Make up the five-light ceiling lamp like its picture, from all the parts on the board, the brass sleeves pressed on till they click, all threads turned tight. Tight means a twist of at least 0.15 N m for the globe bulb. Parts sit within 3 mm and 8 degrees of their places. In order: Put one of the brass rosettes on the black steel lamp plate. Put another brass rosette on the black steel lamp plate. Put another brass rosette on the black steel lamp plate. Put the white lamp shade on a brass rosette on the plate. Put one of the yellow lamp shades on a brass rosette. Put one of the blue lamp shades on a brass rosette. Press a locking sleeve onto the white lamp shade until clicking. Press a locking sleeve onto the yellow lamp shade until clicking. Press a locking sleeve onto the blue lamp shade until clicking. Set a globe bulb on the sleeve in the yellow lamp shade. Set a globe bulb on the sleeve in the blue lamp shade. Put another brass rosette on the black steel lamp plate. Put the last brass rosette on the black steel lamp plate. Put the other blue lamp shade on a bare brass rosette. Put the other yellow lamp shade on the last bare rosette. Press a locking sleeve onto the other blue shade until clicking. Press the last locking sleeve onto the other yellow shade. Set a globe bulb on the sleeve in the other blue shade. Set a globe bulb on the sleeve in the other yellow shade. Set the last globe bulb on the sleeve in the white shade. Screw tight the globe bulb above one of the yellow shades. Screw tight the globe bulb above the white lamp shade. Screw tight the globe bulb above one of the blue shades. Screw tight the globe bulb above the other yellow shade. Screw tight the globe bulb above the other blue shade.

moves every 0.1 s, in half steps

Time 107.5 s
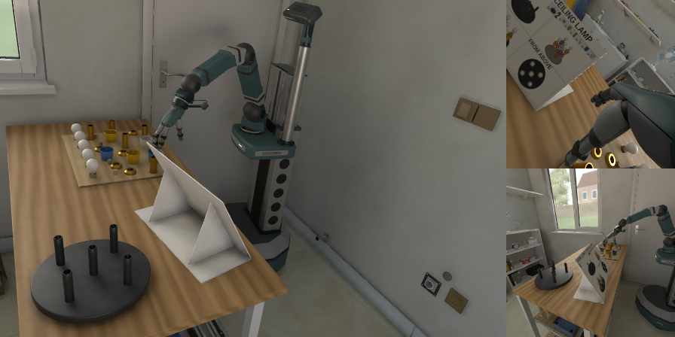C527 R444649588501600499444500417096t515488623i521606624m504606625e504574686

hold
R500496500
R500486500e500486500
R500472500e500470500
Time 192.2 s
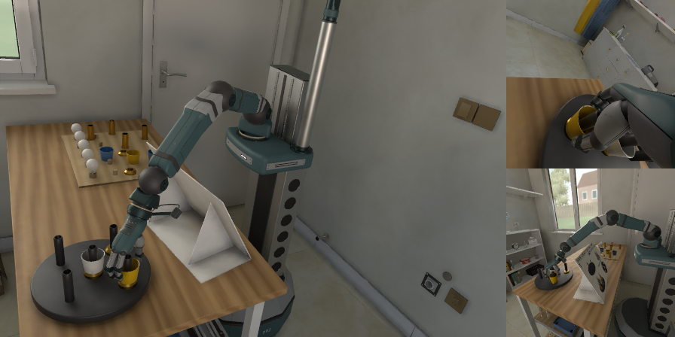C527 R446677444500600500457500410063t516507625i521585626m504584626e488584542

Rt500495500i500508500
Rm500503500
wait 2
R500492500
R500480500
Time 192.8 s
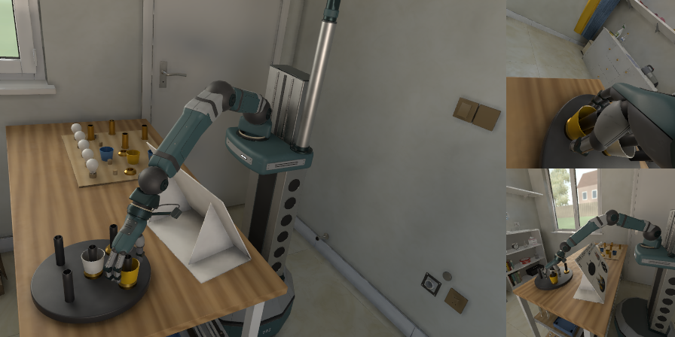C527 R446677443500600500457500410071t516504625i521589626m504590626e488584542

R500460502
R500442502
R489436511500502500500
R472442533500506500500
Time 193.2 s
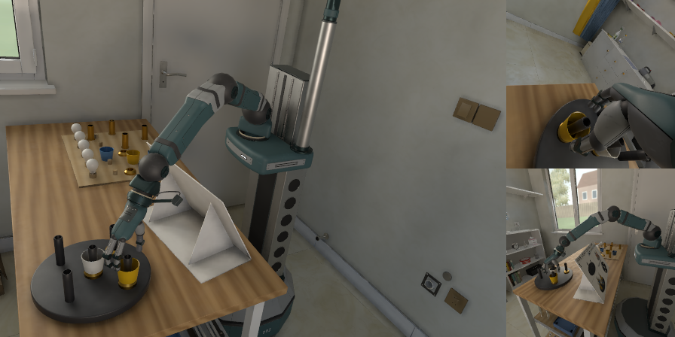C527 R445666444500600500456500410071t516504625i521589626m504590626e489577545

R453458556500510500500
R440476577500514500500
R433490591500516500500
R431496601500518500500
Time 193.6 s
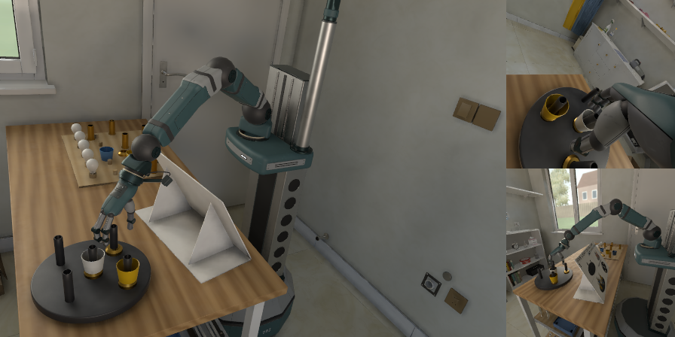C527 R433660459500600499448499415071t516504625i521589626m504590626e486567553

R430498609502520498500
R430500615502520498500
R432502619502520500500
R434502619500520500500
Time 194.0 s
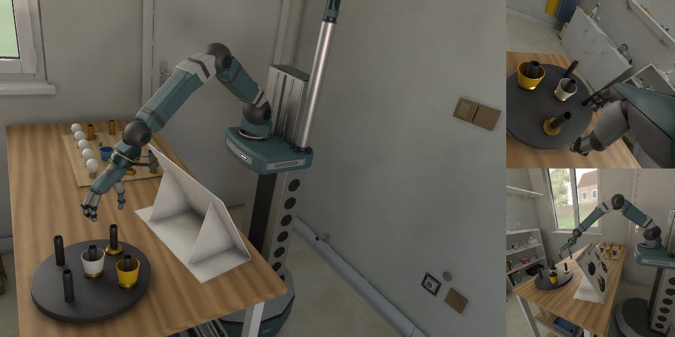C527 R419660483500600499436500423071t516504625i521589626m504590626e481558564

R436502619500522500500
R438502621502522500500
R440504623502522500500
R441504625502524500500
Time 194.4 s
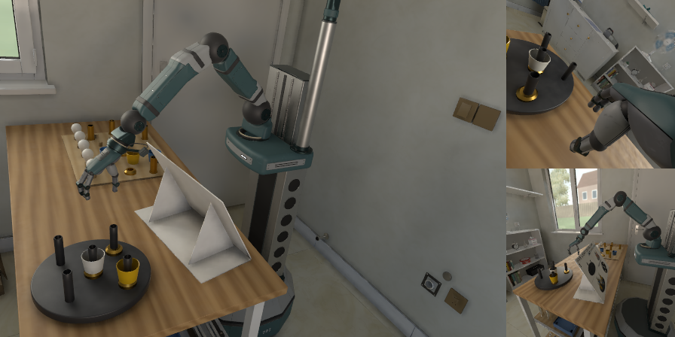C527 R406660508500600499424499435071t516504625i521589626m504590626e478553575

R443504625500524500500
R445504625502524500500
R449504628502524500500
R451504628502524500500
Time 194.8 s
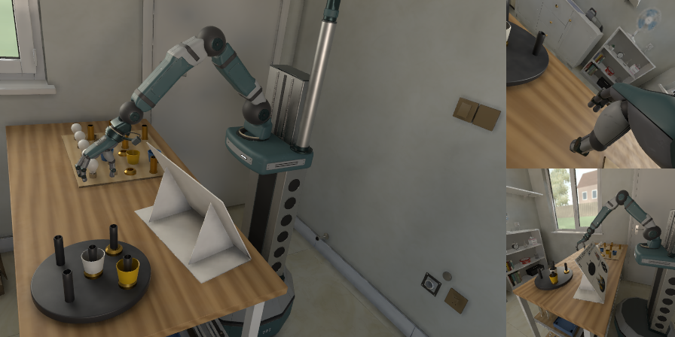C527 R395661533500600499414500449071t516504625i521589626m504590626e474550585

R451506630500526500500
R453506630500526500500
R457506632502526500500
R459506632502524500500
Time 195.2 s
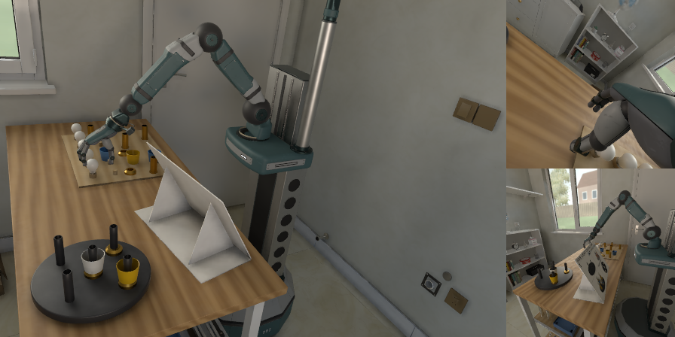C527 R385663560500600499406500467071t516504625i521589626m504590626e471549595

R459508632502526500500
R461508634500526500500
R465508632502526500500
R469510633502524500500
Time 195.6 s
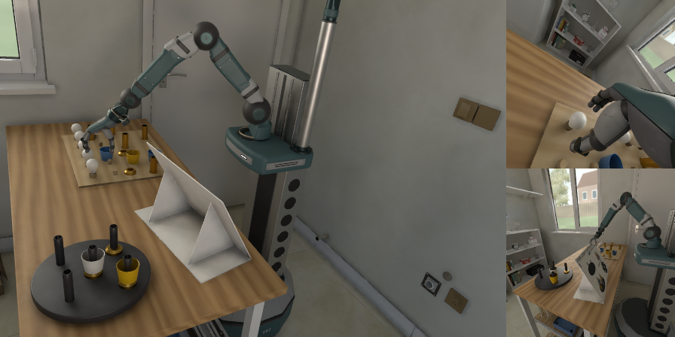C527 R377664587500600499401500485071t516504625i521589626m504590626e467550605

R471512629502524500500
R476512623500522500500
R480514613500520502500
R485516601502518502500
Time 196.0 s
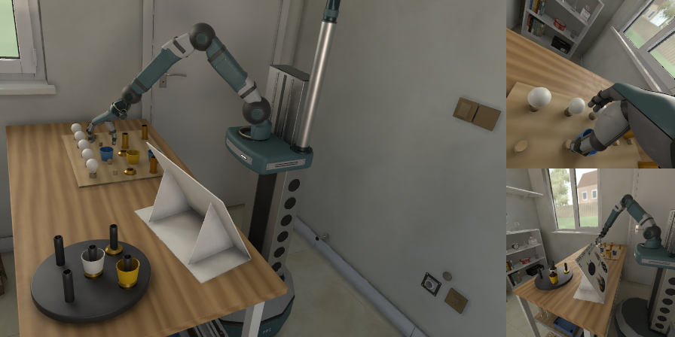C527 R372667612500600499400500502071t516504625i521589626m504590626e463553615

R490518582502514500500
R495518554500508500500
R497512528500504500500
R499506512
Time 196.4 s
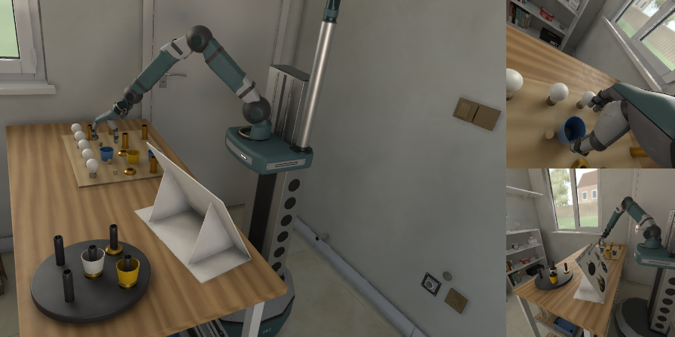C527 R370670624500600500400500509071t516504625i521589626m504590626e461555620

hold
hold
hold
R500508502
R502518502
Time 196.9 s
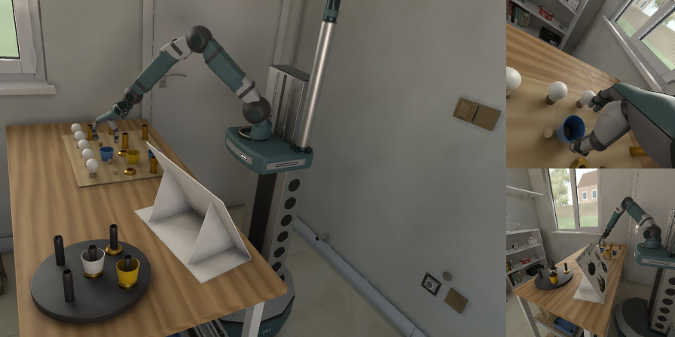C527 R370671625500600500400500510071t516504625i521589626m504590626e460556620

R502536500
R500548500
R500550500
R500544500500500502500
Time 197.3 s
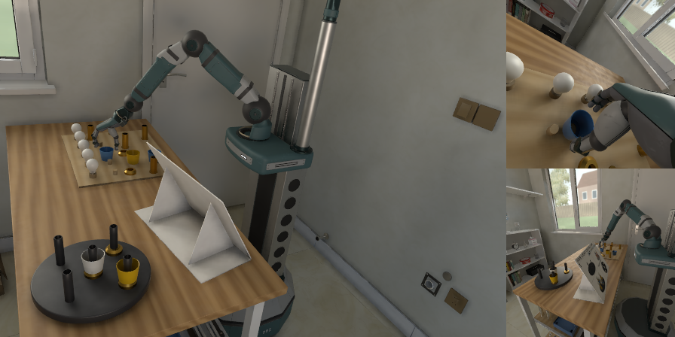C527 R370680625500600500400500510071t516504625i521589626m504590626e456561620

R500532500
R500522500
R500510500
R500504500
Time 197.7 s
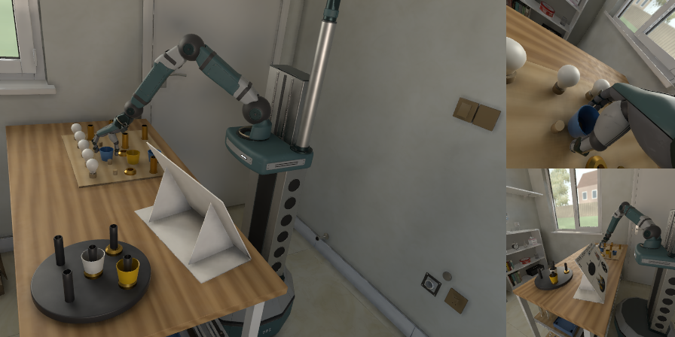C527 R370686625500600500400500510071t516504625i521589626m504590626e454564621

hold
hold
Rt500504500i500497500m500495500
hold
Rt500505500i500497500m500495500
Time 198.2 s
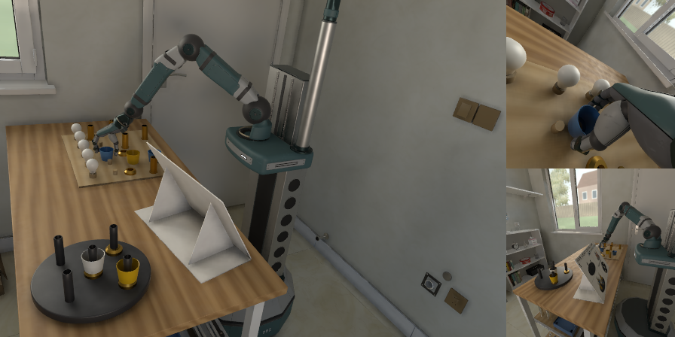C527 R370686625500600500400500510065t516507625i521587626m504585626e454564621

Rt499504500i500497500m500495500
Rt499504500i500497500m500495500
Rt500504500i500496500m500494500
Rt500504500i500496500m500494500
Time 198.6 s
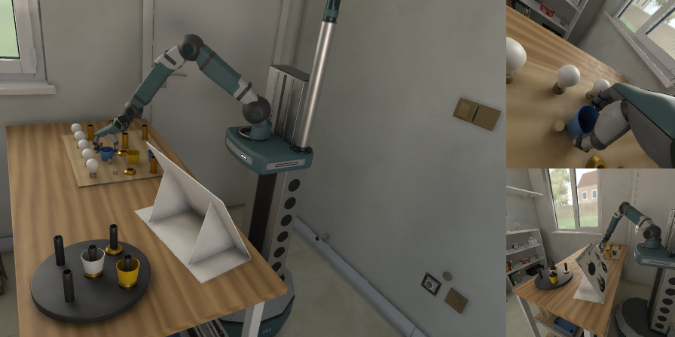C527 R370686625500600500400500510055t515511625i521583626m504579626e454564621

Rt500504500i500496500m500494500
Rt500504500i500496500m500494500
Rt500499500i500495500m500499500
Ri500495500m500500499
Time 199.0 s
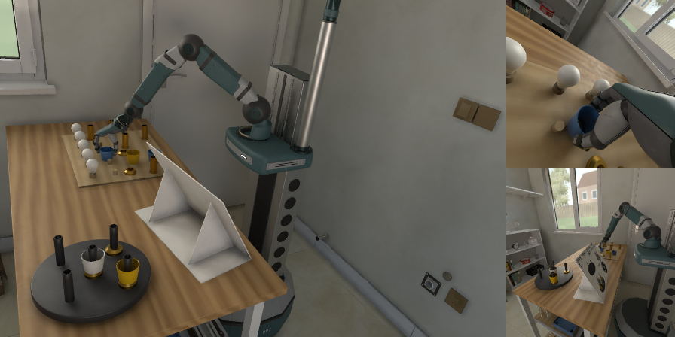C527 R370686625499600500400499510051t515512625i521578626m504576626e454564621

Ri500494500
Ri500497500
Rt500507499i500496499m500497499
Rt501514499i500493499m500495499
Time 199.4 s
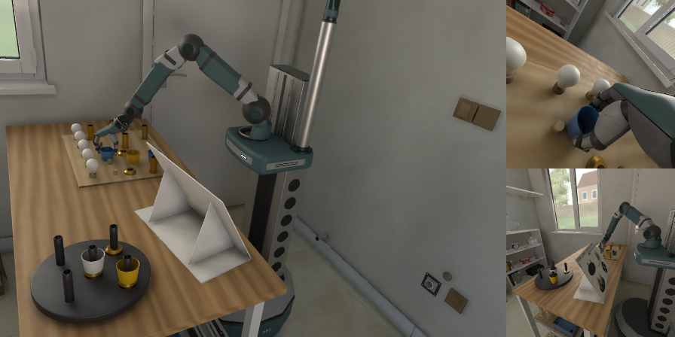C527 R370686625500600500400500510049t515512624i521575626m504575625e454564621

Rt501519498i499490498m500494499
R500498500t501517498
R500488500t501517498i499489498m500493499
R502472498
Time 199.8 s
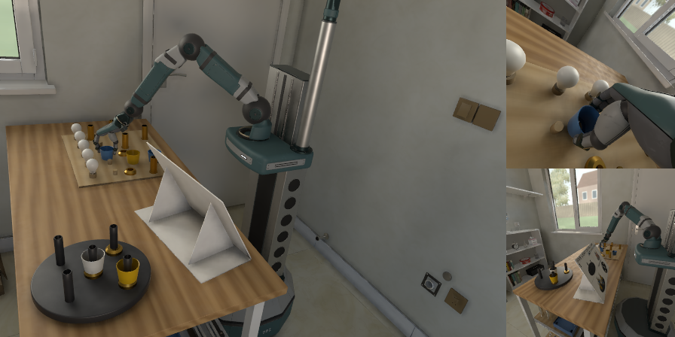C527 R370684625500600500400500510047t515513624i521575626m504575625e454563621

R507452482500496500500
R512436461500492500500
R521438437500488498500
R526444415500484498500
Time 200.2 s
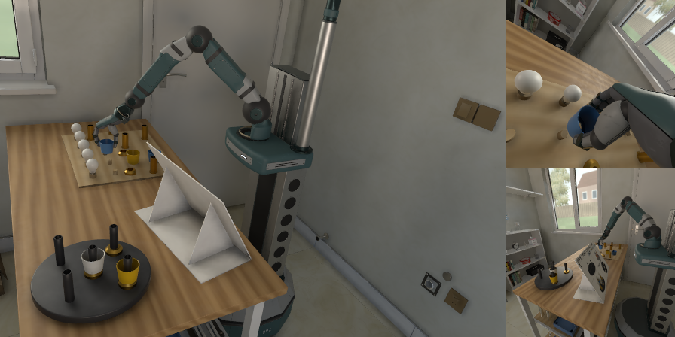C527 R374672615500600500400500503047t515513624i521575626m504574625e461555617

R533452400500480500500
R538458388500478500500
R540464382498478500500
R542468378498476498500
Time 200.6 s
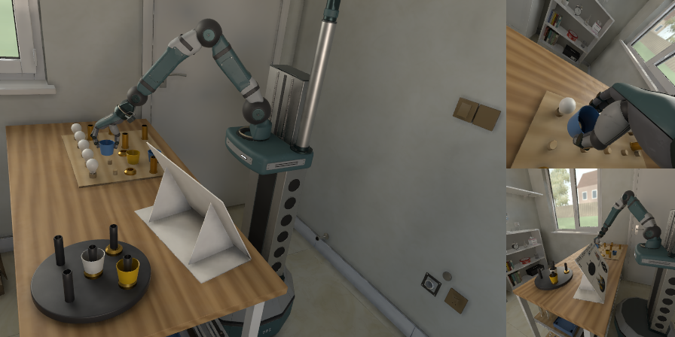C527 R382663592499600500401499487047t515513624i521575626m504574625e470547608

R544472376500474498500
R545472374500474500500
R545474374498474500500
R547476372498474498500
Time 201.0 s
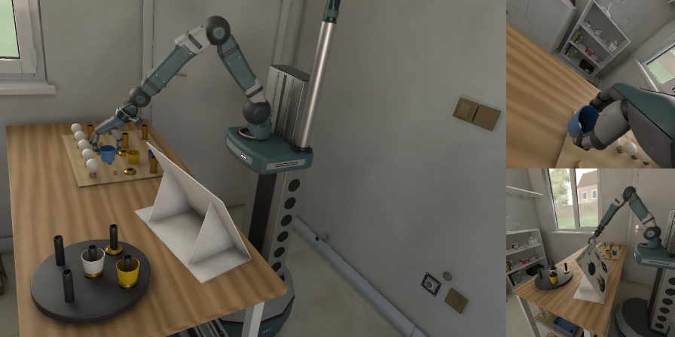C527 R391657567499600500405499468047t515513624i521575626m504574625e477543600

R547478372498474498500
R547480372498474500500
R547480372500474500500
R547482372500474500500
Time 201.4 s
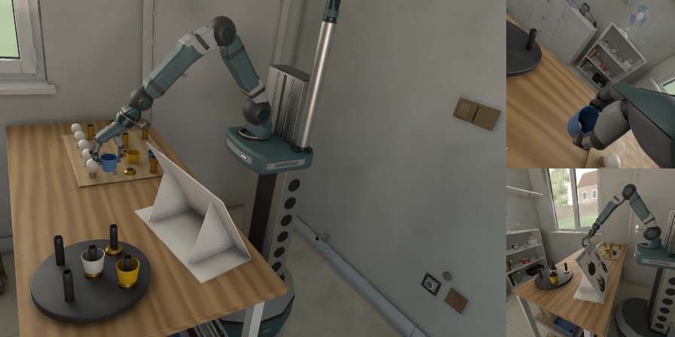C527 R401653541499600500413500450047t515513624i521575626m504574625e482542592

R549484372498474500500
R549486372498476500500
R549486372500476498500
R549488372500476498500
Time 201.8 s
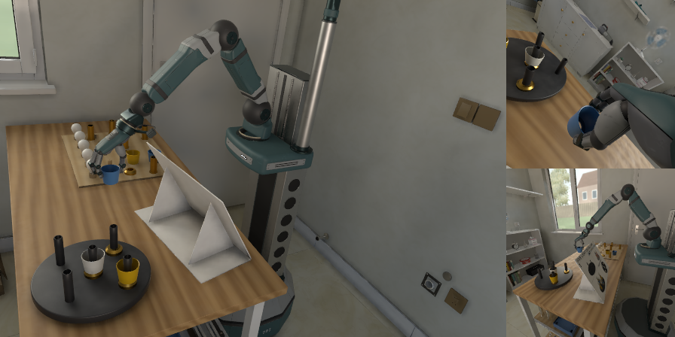C527 R411649515500600501424501435047t515513624i521575626m504574625e485544583

R549490374498478500500
R548492378498478500500
R546494382498480500500
R544500390498482500500
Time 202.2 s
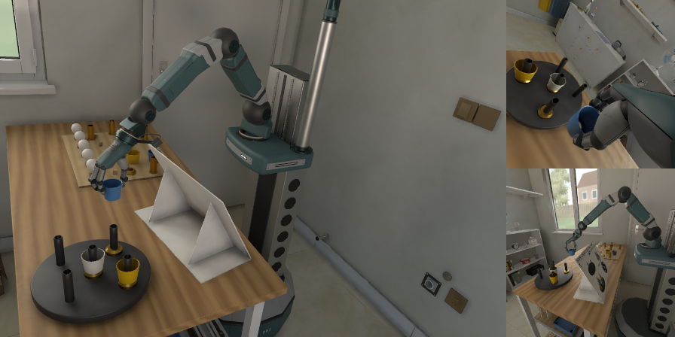C527 R421648491500600500435500424047t515513624i521575626m504574625e486549573

R539504400498484500500t500517498m501493498
R532508414498486500500
R523512439498492500500
R514514465498496500500
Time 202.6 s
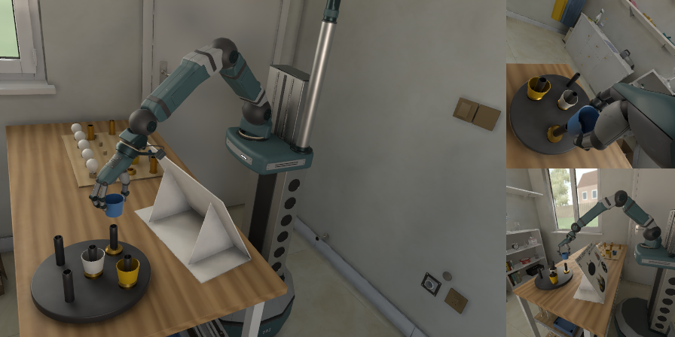C527 R426650475500600500441500419047t515513625i521575626m504574625e486555564

R507510484
R504504496500498500500
R502500500
hold
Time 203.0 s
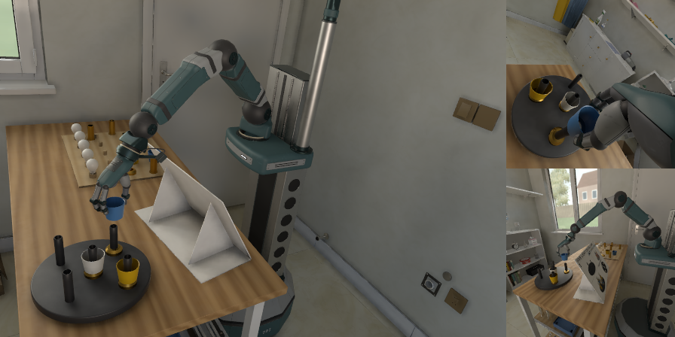C527 R427651474500600500442500419047t515513625i521575626m504574625e486556563

R500500500
R498510500498500500500
R496522500498502500500
R496532500
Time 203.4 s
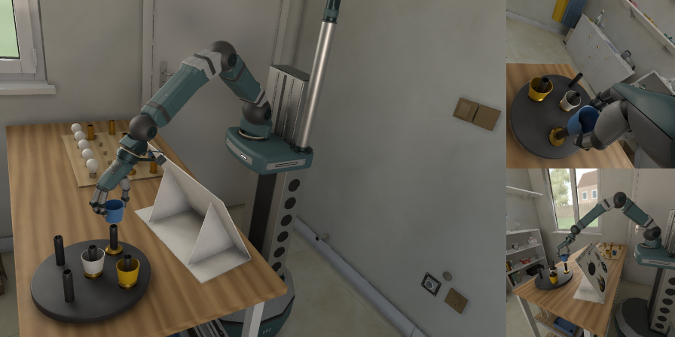C527 R427654474500600499441500419047t515513625i521575626m504574625e485557562

R498536498
R500534500
R500534500
R500546500
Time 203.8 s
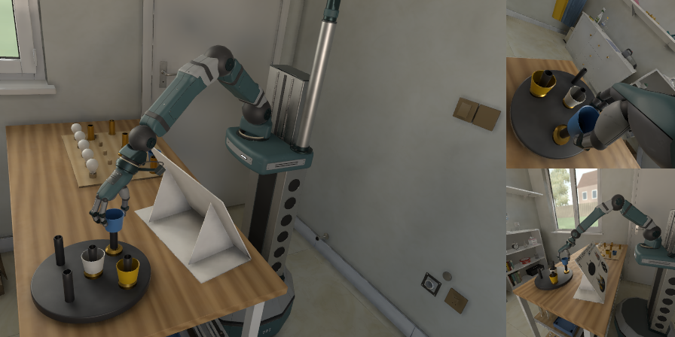C527 R427662474500600499441500419047t515513625i521575626m504574625e484561560

R500560500
R502564500
R502556500
R500542500
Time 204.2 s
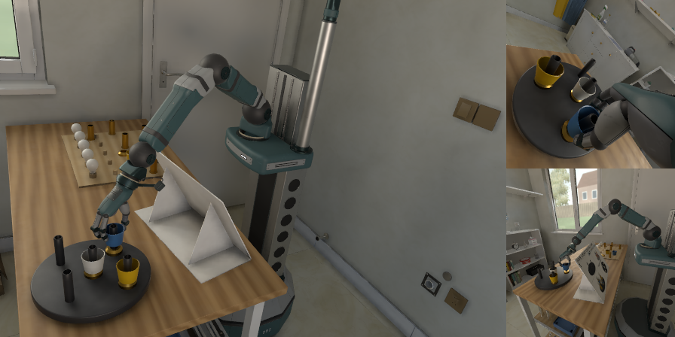C527 R427675474500600500441500419047t515513624i521575626m504574625e481567556

R500528500
R500514500
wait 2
Rt501513499i500492499m500495499
Rt500504500i500497500m500498500
Rt500499500i500501500m500501500
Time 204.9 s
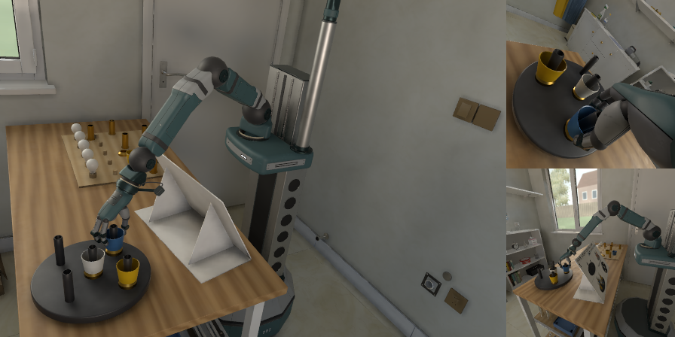C527 R427677473500600499441499419048t514512625i521575626m504575626e480569555

Rt500497500i500503500m500503500
Rt500496500i500505500m500505500
Rt500491500i500513500m500514500
Rt500494500i500510500m500511500
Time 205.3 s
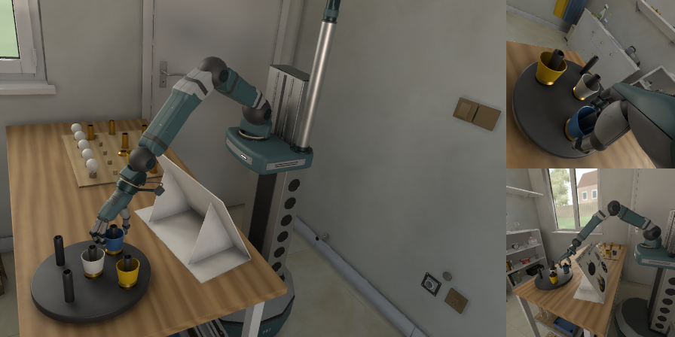C527 R427677473500600499441499419064t514505625i521585626m504584626e480569555

Rt501499500m500507500
Rm500501500
hold
R500496500
R500486500
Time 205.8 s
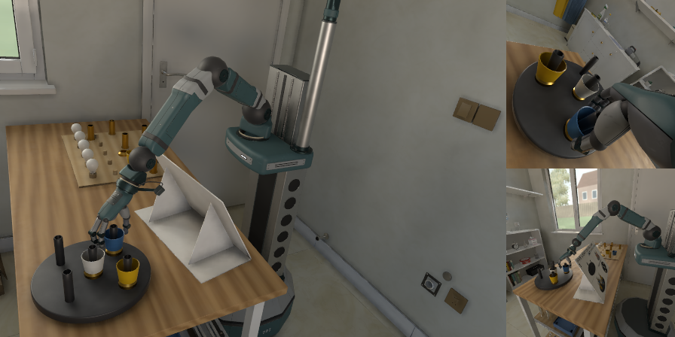C527 R427677473500600499441500419067t515506625i522588626m504588626e480569555

R500474500
R500452502
R500436506
R493432524500502500500
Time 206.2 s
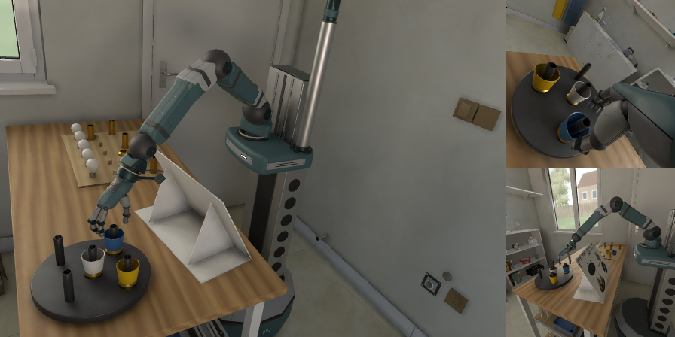C527 R427666474500600499441499419067t515506625i522588626m504588626e482564558

R486440547500506500500
R478452575500510500500
R473466597500514500500
R472476611502516498500
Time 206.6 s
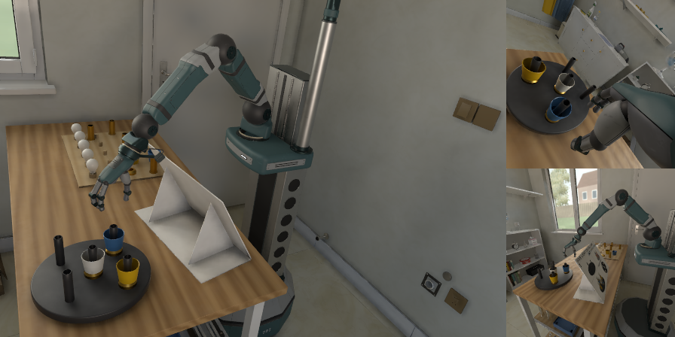C527 R422656491499600499434499425067t515506625i521588626m504588626e484553568

R472480619502518498500
R471484627500520500500
R473490631500522500500
R473494633502522498500
